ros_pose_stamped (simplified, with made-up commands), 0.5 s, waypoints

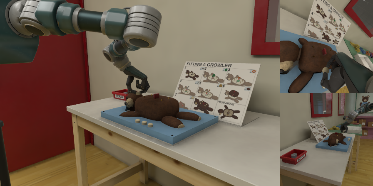R 415 -312 107, -1 -1 -100, 64 -77 0, 7, tips 18 30 107, 18 62 109, 6 44 64, -10 41 57, -21 40 52. Base. Camera -388 -809 308, 84 51 -20, 52 -86 -2
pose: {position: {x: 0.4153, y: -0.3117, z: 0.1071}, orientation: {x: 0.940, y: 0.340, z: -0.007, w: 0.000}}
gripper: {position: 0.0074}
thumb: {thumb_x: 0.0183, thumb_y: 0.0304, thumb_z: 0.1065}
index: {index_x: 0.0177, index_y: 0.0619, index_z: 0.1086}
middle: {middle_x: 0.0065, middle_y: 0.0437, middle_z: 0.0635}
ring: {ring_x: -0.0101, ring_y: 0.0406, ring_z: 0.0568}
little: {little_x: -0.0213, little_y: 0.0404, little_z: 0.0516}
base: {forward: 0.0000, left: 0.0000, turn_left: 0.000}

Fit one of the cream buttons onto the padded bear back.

pose: {position: {x: 0.5298, y: -0.3183, z: 0.1084}, orientation: {x: 0.940, y: 0.341, z: -0.007, w: 0.004}}
gripper: {position: 0.0000}
thumb: {thumb_x: 0.0180, thumb_y: 0.0349, thumb_z: 0.1038}
index: {index_x: 0.0189, index_y: 0.0548, index_z: 0.1053}
middle: {middle_x: 0.0065, middle_y: 0.0447, middle_z: 0.0627}
ring: {ring_x: -0.0100, ring_y: 0.0425, ring_z: 0.0559}
little: {little_x: -0.0210, little_y: 0.0409, little_z: 0.0511}
base: {forward: 0.0001, left: 0.0000, turn_left: 0.000}
